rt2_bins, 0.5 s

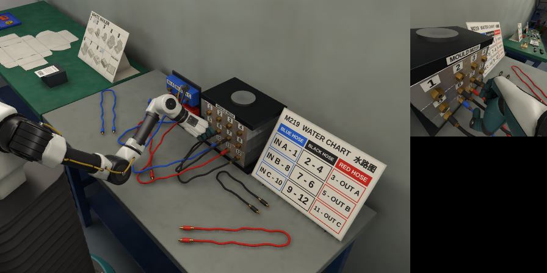R 580 -468 997, 47 -3 -88, -6 -100 0, 14, tips 17 26 107, 17 68 108, 6 44 74, -10 40 66, -21 39 60. Base. Camera -530 -1052 2010, 68 36 -64, 47 -88 1

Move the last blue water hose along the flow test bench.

0 119 141 126 128 140 193 217 128 128 128 128 128 128 128 128 128 128 128 128 128 128 128 128 128 128
